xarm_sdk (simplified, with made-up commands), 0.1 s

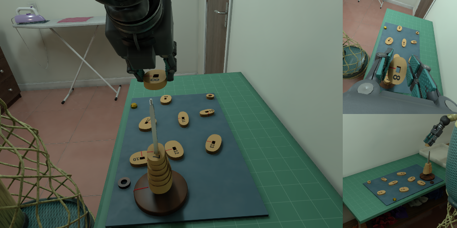R 650 -239 352, 10 70 -71, 99 -14 0, 42. Camera 653 -638 498, 5 84 -54, 99 -9 -5
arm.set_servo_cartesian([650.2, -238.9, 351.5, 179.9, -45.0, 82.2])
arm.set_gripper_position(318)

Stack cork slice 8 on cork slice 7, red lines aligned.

arm.set_servo_cartesian([636.8, -240.6, 351.5, 180.5, -45.4, 87.2])
arm.set_gripper_position(275)
